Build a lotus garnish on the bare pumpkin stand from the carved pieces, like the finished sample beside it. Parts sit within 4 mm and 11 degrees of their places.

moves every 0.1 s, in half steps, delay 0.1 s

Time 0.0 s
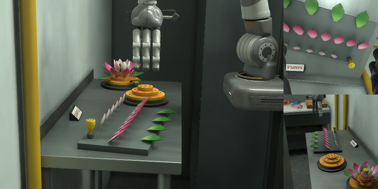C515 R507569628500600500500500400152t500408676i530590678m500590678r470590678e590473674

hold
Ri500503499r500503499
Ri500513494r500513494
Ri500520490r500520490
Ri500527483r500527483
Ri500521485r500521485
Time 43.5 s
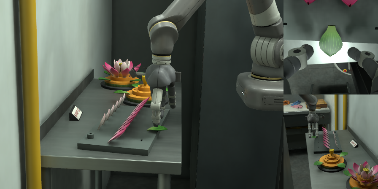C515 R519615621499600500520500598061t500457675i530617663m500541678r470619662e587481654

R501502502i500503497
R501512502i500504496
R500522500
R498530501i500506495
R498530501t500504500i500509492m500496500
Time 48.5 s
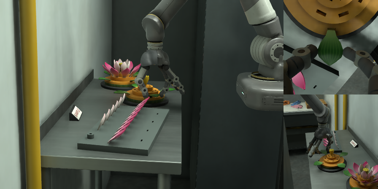C515 R518617710501600499595499532044t500464675i530617664m500532677r470611667e581480678

hold
R500506500
R500512500t500502500m500498500
Rt500501500m500499500
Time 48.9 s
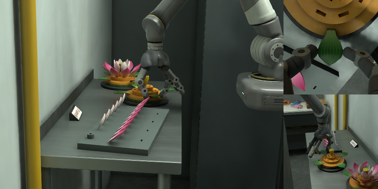C515 R518619710501600499595499532044t500464675i530617664m500532678r470611667e580480678

Rt500499500m500501500
R501500497t500497500m500502500
R501498497t500496500m500504500
R501488497t500495500m500504500
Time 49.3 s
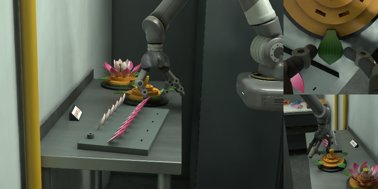C515 R518619710501600499595499532049t500462675i530617664m500534678r470611667e580480678

R499476498500502500500t500504500i500508493m500496500r500513490
R494460496500504500500t500511500m500489500
R481448489500508500500m500489500
R457446472501522497500t500511500m500488500
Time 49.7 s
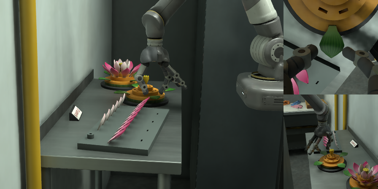C515 R515609708501600499596499527033t500470675i530622660m500526678r470624658e585478678

R434452459503538496500t500511500m500490500
R418462449502546495500t500501500m500498499
R414470449500548496500t500503500i500499500m500496499r500495504
R420480453501544497500t500504500i500503497m500497500r500501499
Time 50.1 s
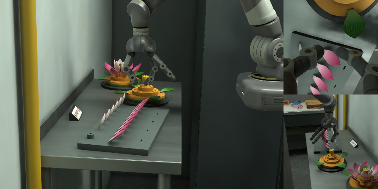C515 R497601697504600499600496492020t500476676i530620661m500519677r470622659e577482670

R431492457499536498500t500504500m500497501
R451510469500524500500t500504500i500505495r500503498
R468522480500512500500i500503497m500497499r500499501
R486524489i500504496m500499500r500500501
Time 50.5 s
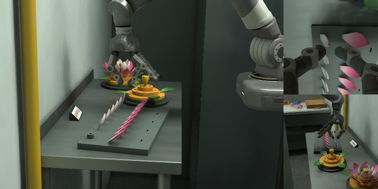C515 R487603691506600499597494476013t500480675i530620661m500516678r470624658e568489665

R497520499i500504497m500496499r500498501
Ri500503497m500501500r500501499
R500502500i500505496
Ri500503497m500502501r500503497
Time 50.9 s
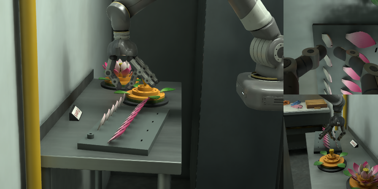C515 R487605691505600499597495476012t500481675i530623658m500516677r470622660e567490665

R500500500r500504496
R501502502
R503512501
R502522499
R502530499
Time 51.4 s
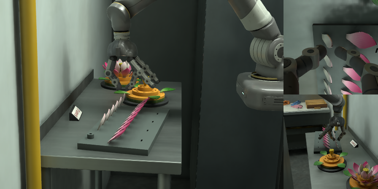C515 R488608691505600499597495476013t500481675i530625657m500517678r470621660e566491664

R502532499t500503501m500495500r500504497
R502524499t500504501
R500514500t500505500m500494500
Rt500506500m500494500
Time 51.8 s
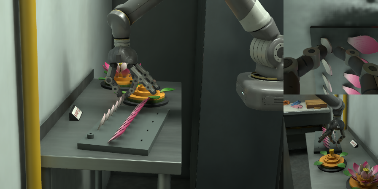C515 R488613691505600499597495477007t500483676i530625657m500513678r470624658e564492664

R501502502t500506500m500494500
Rt500501500m500498499
Rt500503498i500496504m500493496r500496503
Ri500493506r500493506
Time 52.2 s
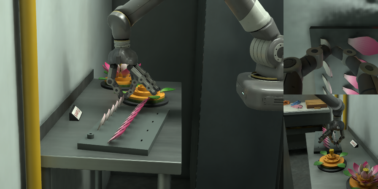C515 R488613691505600499597495476001t500486677i530625657m500511679r470625657e564492664

R500498500t500505498i500493506m500492497r500493506
R502488499i500494505m500493498r500492506
R503474501i500494505r500493505
R505458506r500494504
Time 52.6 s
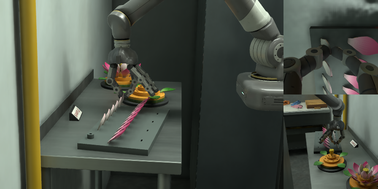C515 R488610691505600499597495476000t500486676i530616664m500510679r470614665e565491664

R513448516i500498501r500494504
R532446540500508500500
R550448564500516500500
R564452577499528498500
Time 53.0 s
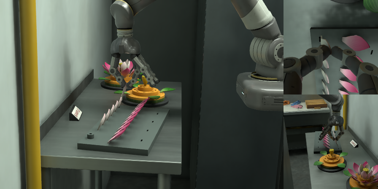C515 R495599699504600498595495471000t500486676i530609669m500510679r470609669e574485668

R568458585499536498500
R568466586499538498500
R568474585501536497500
R559484578501524497500
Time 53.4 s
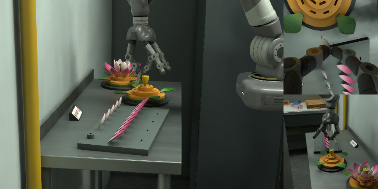C515 R508592716504600497585495448000t500486676i530609670m500510679r470608669e583479675

R550494567501510497500
R531512547
R514526529
R503528514
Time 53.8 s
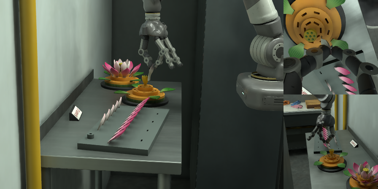C515 R517592728505600496581494442000t500486676i530609670m500510679r470608669e584479678

R498522505e489504505
hold
hold
hold
